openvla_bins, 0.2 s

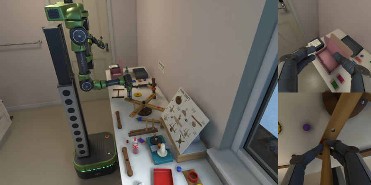R -85 44 1658, 4 86 52, -4 52 -85, 1, tips 0 -9 144, 12 10 146, -12 9 146. L -395 -526 2035, 38 20 90, 88 23 -42, 42, tips 0 30 145, 12 -29 147, -12 -29 147. Base. Camera 996, -2 -86 -51

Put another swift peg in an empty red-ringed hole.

129 124 123 132 124 135 0 128 122 129 128 134 130 128 134 129 128 128 128 128 128 128 85 128 128 128 128 128 128 128 128 128 128 128 128
